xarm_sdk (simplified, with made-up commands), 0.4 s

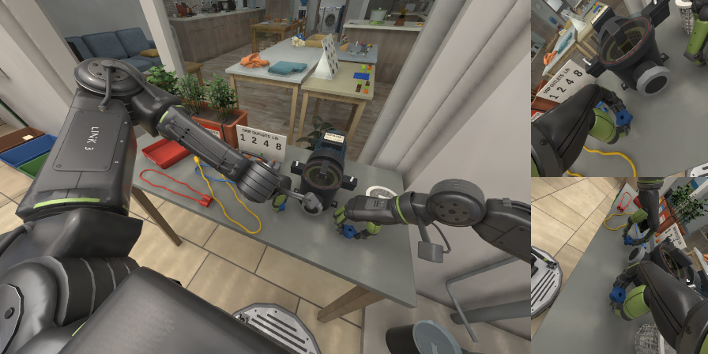R 390 -81 40, 0 0 -100, 15 99 0, 26, tips 14 26 124, 24 66 125, 6 69 126, -10 43 56, -22 42 51. L 398 121 42, 0 0 -100, -100 1 0, 27, tips 16 -24 124, 23 -67 126, 6 -66 125, -10 -43 56, -22 -41 51. Base. Head 24 46. Camera 96 32 482, 63 28 -72, 41 -91 0
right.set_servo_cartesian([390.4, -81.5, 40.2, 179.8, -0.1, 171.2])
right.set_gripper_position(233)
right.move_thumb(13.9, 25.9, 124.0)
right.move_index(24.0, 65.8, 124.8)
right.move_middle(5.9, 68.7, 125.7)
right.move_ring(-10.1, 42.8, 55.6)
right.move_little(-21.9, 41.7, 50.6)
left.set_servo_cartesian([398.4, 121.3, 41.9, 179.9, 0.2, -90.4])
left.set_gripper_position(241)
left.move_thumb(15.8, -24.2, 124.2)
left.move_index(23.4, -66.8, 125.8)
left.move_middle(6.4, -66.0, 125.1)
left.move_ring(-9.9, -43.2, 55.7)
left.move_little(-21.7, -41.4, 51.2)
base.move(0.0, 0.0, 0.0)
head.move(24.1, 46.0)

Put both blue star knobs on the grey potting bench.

right.set_servo_cartesian([390.4, -80.1, 25.7, 179.5, 0.3, 170.9])
right.set_gripper_position(251)
right.move_thumb(13.8, 23.7, 124.0)
right.move_index(24.0, 67.7, 124.8)
right.move_middle(6.0, 70.9, 125.7)
right.move_ring(-10.2, 42.7, 55.7)
right.move_little(-21.0, 40.8, 51.2)
left.set_servo_cartesian([398.0, 121.9, 29.3, 180.0, 0.2, -90.2])
left.set_gripper_position(257)
left.move_thumb(16.0, -22.0, 124.3)
left.move_index(23.4, -68.9, 125.9)
left.move_middle(6.0, -68.0, 125.5)
left.move_ring(-10.1, -42.6, 56.0)
left.move_little(-21.2, -41.0, 51.7)
